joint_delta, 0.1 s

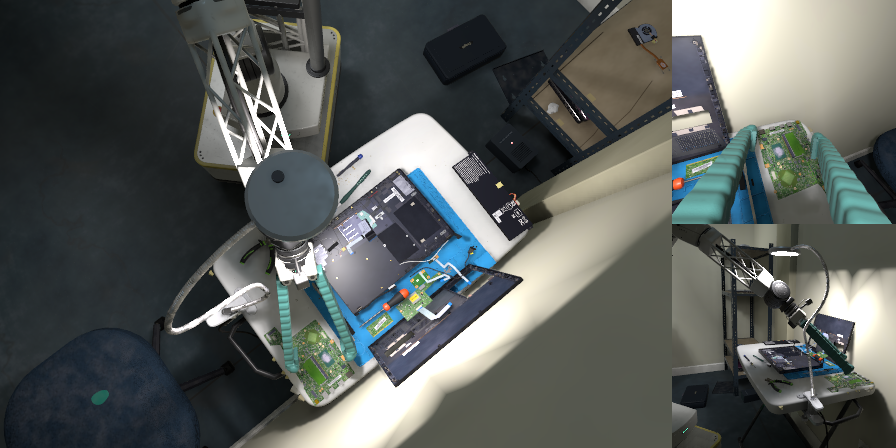R joints -25 10 116 141 -8 43, 902 349 73, 70 23 -68, 31 -95 0, 108. Torso joints 11. Camera 760 383 1074, -17 -3 -98, -12 99 -1

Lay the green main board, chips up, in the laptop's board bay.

R513520483616491376500
